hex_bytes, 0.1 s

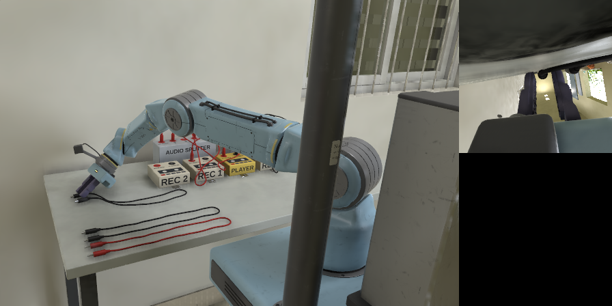R -412 505 1034, -60 64 -48, 62 -1 -78, 20. Base. Camera 519, 2 33 94, 100 -5 0

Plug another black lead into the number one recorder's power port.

7FF8008007FF80C801FF6800800800
